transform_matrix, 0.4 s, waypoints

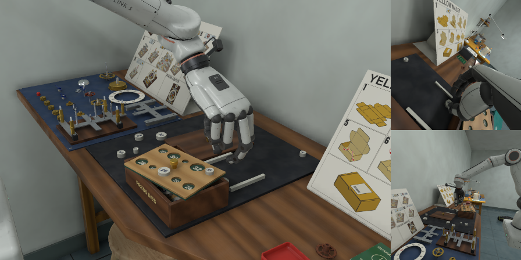R 643 -81 92, 0 0 -100, 26 -96 0, 27, tips 21 43 177, 34 91 178, 9 91 178, -14 57 93, -30 55 84. Base. Camera 178 -754 555, 44 78 -45, 87 -49 1
matrix: 0.964 0.265 -0.003 0.643 0.265 -0.964 0.004 -0.081 -0.002 -0.004 -1.000 0.092; gripper: 0.027; thumb: 0.021 0.043 0.177; index: 0.034 0.091 0.178; middle: 0.009 0.091 0.178; ring: -0.014 0.057 0.093; little: -0.030 0.055 0.084
base: 0.000 0.000 0.000

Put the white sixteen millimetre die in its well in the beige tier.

matrix: 0.964 0.266 0.002 0.642 0.266 -0.964 0.003 -0.081 0.003 -0.002 -1.000 0.092; gripper: 0.032; thumb: 0.021 0.035 0.178; index: 0.033 0.101 0.180; middle: 0.009 0.085 0.174
